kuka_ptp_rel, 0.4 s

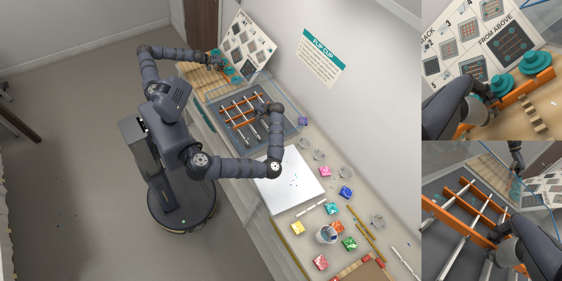R joints 78 31 -75 86 100 -67 -38, 550 -38 60, 2 0 -100, 4 100 0, 2, tips 15 37 124, 23 54 125, 7 54 126, -10 43 56, -22 42 51. L joints 95 82 -109 105 52 -31 45, 572 425 34, 26 -1 -97, -96 3 -26, 2, tips 15 -39 124, 24 -55 125, 6 -56 125, -10 -42 56, -22 -42 51. Torso joints 630. Base. Camera -105 -642 1274, 24 43 -87, 87 -50 0

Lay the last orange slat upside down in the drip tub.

R: PTP_REL {A1 -1.18, A2 -0.02, A3 -0.19, A4 -0.18, A5 -0.63, A6 0.78, A7 -1.18}
R: GRIP(0.0)
L: GRIP(0.0)
